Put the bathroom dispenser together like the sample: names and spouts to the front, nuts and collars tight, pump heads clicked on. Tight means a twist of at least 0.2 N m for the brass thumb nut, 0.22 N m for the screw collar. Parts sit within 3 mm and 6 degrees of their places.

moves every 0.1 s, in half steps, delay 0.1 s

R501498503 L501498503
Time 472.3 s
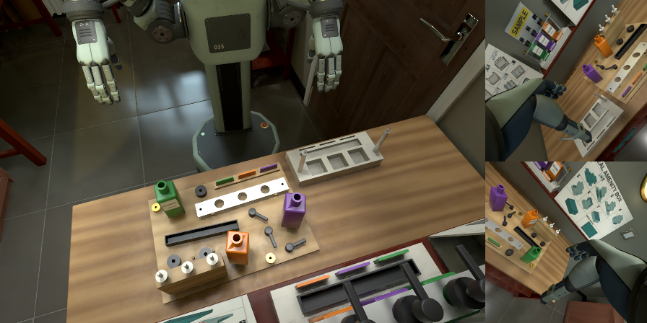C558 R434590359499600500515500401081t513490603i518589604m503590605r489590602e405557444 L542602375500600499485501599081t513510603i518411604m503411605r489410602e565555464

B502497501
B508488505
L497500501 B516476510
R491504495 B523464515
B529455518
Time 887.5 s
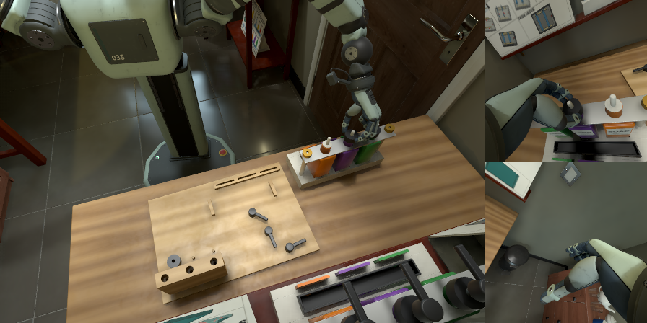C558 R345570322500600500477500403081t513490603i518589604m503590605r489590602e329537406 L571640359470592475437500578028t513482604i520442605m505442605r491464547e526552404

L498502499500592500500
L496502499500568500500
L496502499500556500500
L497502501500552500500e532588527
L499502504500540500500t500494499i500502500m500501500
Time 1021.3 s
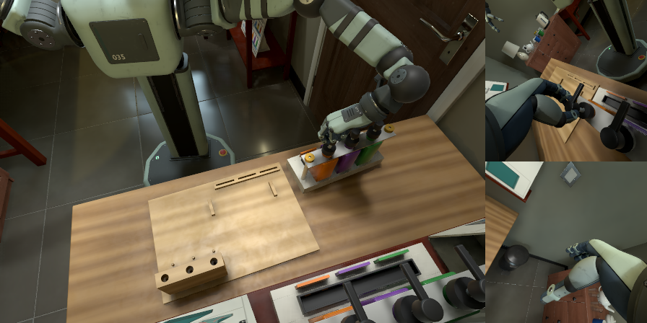C558 R345570322500600500477500403081t513490603i518589604m503590605r489590602e329537406 L555633351500600499600500504015t513475604i520448605m505447605r492464547e539573404

hold
hold
hold
Lt502481493i498509497m500510495
Lt502479492i498510497m499511495
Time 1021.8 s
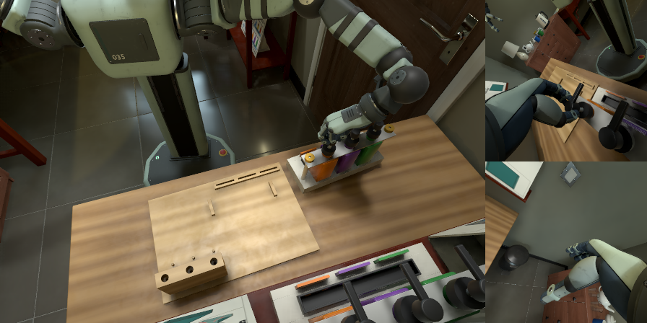C558 R345570323500600500477500403081t513490603i518589604m503590605r489590602e329537406 L555633351500600499600500504015t513475604i520448605m505447605r492464547e539573404

L497504503t502478492i498511497m499512495
L497508503
L497512501
L497516501t502478491
L499520502
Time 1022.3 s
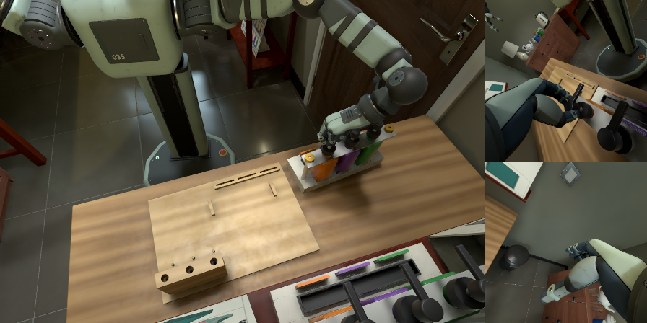C558 R345570323500600500477500403081t513490603i518589604m503590605r489590602e329537406 L555634351501600499600500504014t513475604i519448605m505448605r492464547e539574403

L499522502500500500500
L499518502
hold
L499508502
L499500502
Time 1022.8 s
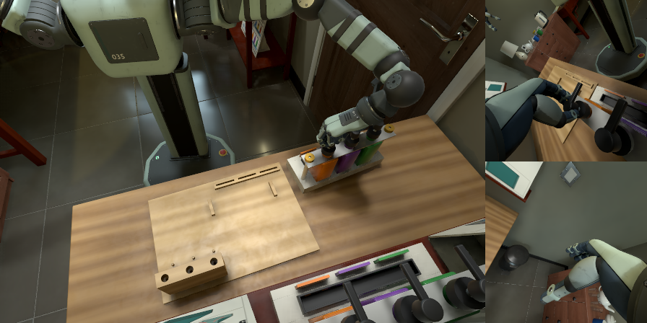C558 R345570323500600500477500403081t513490603i518589604m503590605r489590602e329537405 L555636351501600498600499504013t513474604i519449605m505448604r492464547e539574403

L499498502
L499498502
hold
hold
hold
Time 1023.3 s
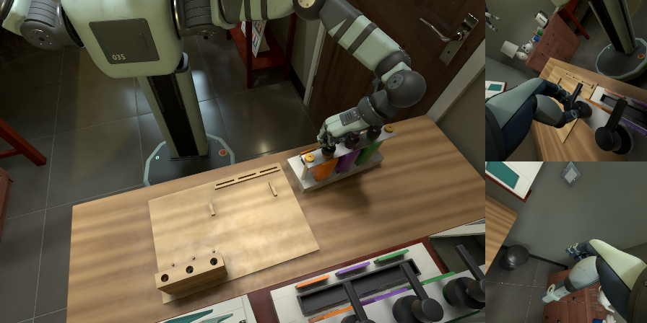C558 R345570322500600500477500403081t513490603i518589604m503590605r489590602e329537406 L555636351500600498600500504014t513474604i519448605m505448605r492464547e539574403

L497498501
L497496501
hold
L499496502t501483494i499508497m500508496
L499498504t500494499i500503499m500503499
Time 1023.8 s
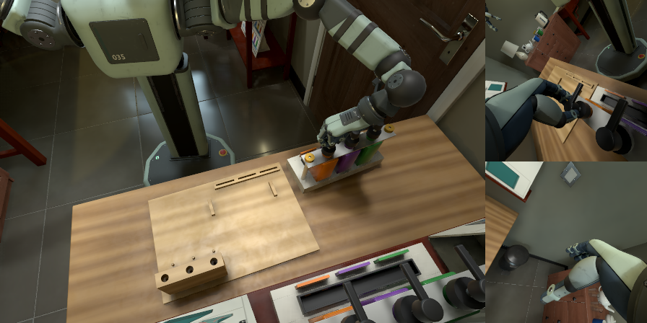C558 R345570322500600500477500403081t513490603i518589604m503590605r489590602e329537406 L555635351500600499600500504014t513474604i520448605m505447605r492464547e539574403

L497502503t500501500i500499500m500499500
hold
Li499499500m500499500
Lt500500499i500499500m500499500
Lt500502500i500497500m500497500
Lt500507500i500491500m500493500r500501502
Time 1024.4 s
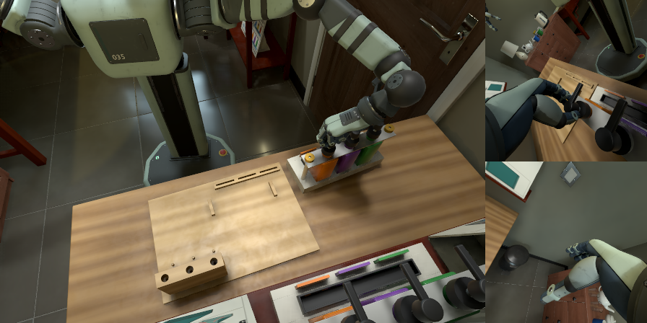C558 R345570323500600500477500403081t513490603i518589604m503590605r489590602e329537406 L555636351500600499600500504019t513477604i520446606m505445605r492464547e539574403

Lt500508501m500493500r500501504
Lt500505501i500495500r500501504
Lt500501500r500501505
Lt500499500r500501504
Lr500501504
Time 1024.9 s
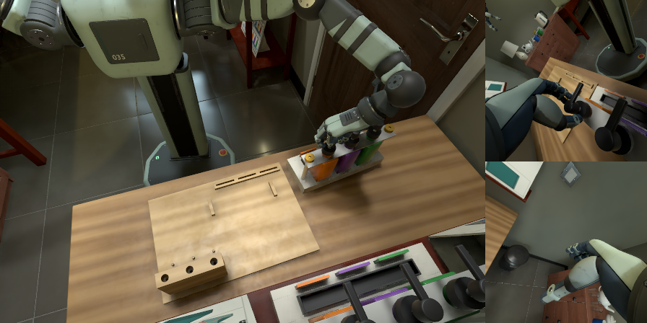C558 R345570323500600500477500403081t513490603i518589604m503590605r489590602e329537406 L555636351500600499600500504033t513483604i520438606m505438605r492465552e539574403

hold
hold
L499480504t500504500i500497500m501497500
L495458502t500505500i500496500m501495500
L480438501i500496500
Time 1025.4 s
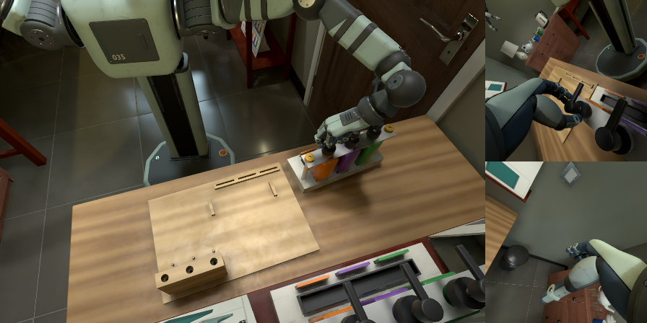C558 R345570322500600500477500403081t513490603i518589604m503590605r489590602e329537406 L555635351500600499600500504033t513483604i520437606m505437605r492466555e539573403

L459432501m500498500
L429444501
L404464499
L397478499
L406484500e438428489
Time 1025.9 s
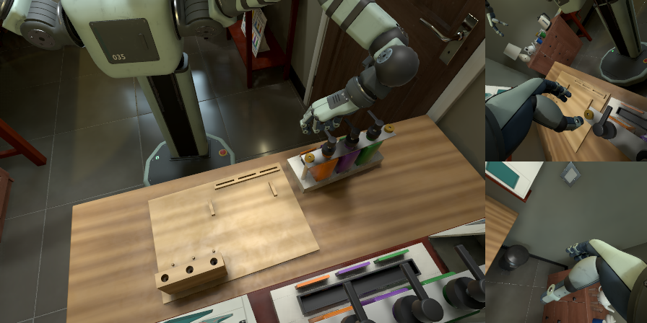C558 R345570323500600500477500403081t513490603i518589604m503590605r489590602e329537406 L539621350501600498600499504042t513488604i520434606m505433605r492466555e529555404

L425488501e449446493
L445490503e464466495
L471494504e482486495
hold
hold
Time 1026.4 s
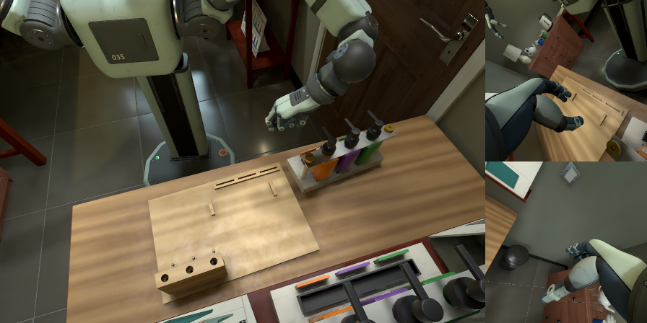C558 R345570323500600500477500403081t513490603i518589604m503590605r489590602e329537406 L525618350501600499600499504042t513488604i520434606m505433605r492466555e521546403

hold
hold
hold
hold
hold
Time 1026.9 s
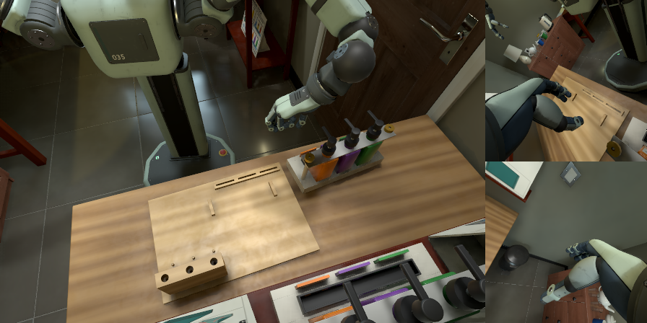C558 R345570322500600500477500403081t513490603i518589604m503590605r489590602e329537406 L525618350500600498600500504042t513488604i520434606m505433605r492466555e521546404

hold
hold
hold
hold
hold
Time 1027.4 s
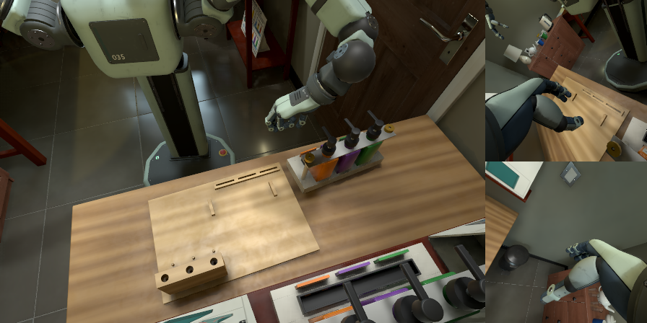C558 R345570322500600500477500403081t513490603i518589604m503590605r489590602e329537406 L525618350500600498600500504042t513488604i520434606m505433605r492466555e521546404

done
